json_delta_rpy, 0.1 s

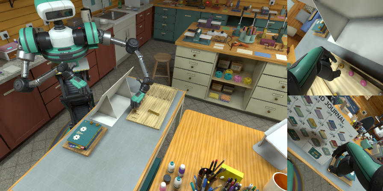R 339 68 204, 2 -2 -100, 59 81 -1, 29, tips 15 25 124, 23 69 125, 6 69 125, -10 41 66, -22 39 60. L 418 414 56, 1 1 -100, -29 96 1, 16, tips 15 -25 124, 15 -68 125, 6 -44 75, -10 -40 66, -22 -39 60. Base. Camera 1424 107 977, -74 27 -61, 33 94 1

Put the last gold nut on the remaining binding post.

{"right": {"grip": 0.31}, "left": {"position": {"x": 0.2, "y": -1.5, "z": -5.7}}}
